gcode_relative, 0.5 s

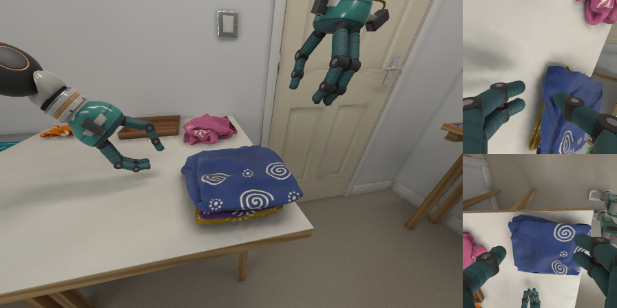R 494 -232 1022, 9 18 -98, -100 0 -9, 79, tips 0 -48 146, 12 47 147, -12 47 147. L 565 97 874, 16 -62 -77, 26 -72 64, 32, tips 0 25 145, 12 -25 146, -12 -25 147. Base. Head -12 30. Camera 197 -19 1069, 85 -18 -50, -21 -98 0

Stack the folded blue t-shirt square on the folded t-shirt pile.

T1 G91 G1 X0.0 Y0.0 Z0.0 A0.0 B0.0 C0.0 S79.1
T2 G91 G1 X5.0 Y-16.8 Z-21.2 A-2.7 B-7.8 C-9.7 S24.5
T2 M100 (thumb) 0.0 -2.6 0.4
T2 M100 (index) 0.0 2.5 -0.1
T2 M100 (middle) 0.0 3.0 0.3
